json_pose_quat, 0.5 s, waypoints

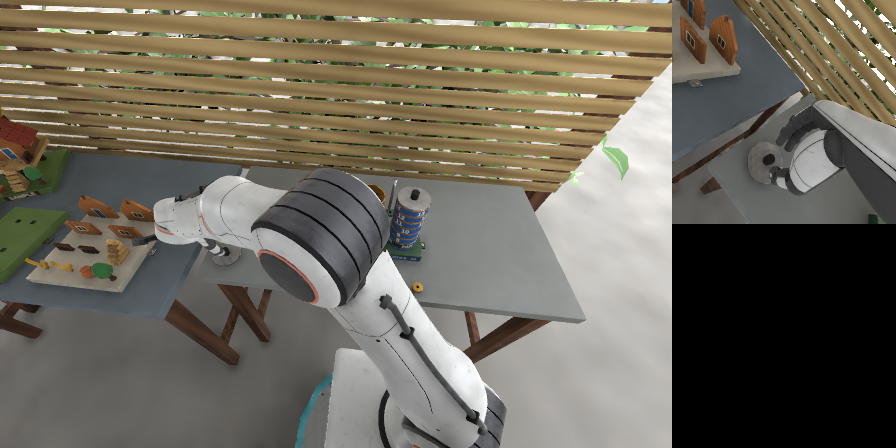R 436 575 76, 1 -4 -100, 94 35 0, 41, tips 21 35 176, 33 97 178, 9 97 178, -14 57 94, -30 55 85. Base. Camera 17 169 736, 63 8 -77, 12 -99 0
{"arm": {"position": [0.436, 0.575, 0.076], "rotation": [0.016, 0.571, 0.820, -0.012], "gripper": 0.041, "thumb": [0.021, 0.035, 0.176], "index": [0.033, 0.097, 0.178], "middle": [0.009, 0.097, 0.178], "ring": [-0.014, 0.057, 0.094], "little": [-0.030, 0.055, 0.085]}, "base": [0.000, 0.000, 0.000]}

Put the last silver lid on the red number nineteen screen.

{"arm": {"position": [0.435, 0.582, 0.074], "rotation": [0.013, 0.572, 0.820, -0.007], "gripper": 0.040, "thumb": [0.022, 0.035, 0.176]}, "base": [0.000, 0.000, 0.001]}
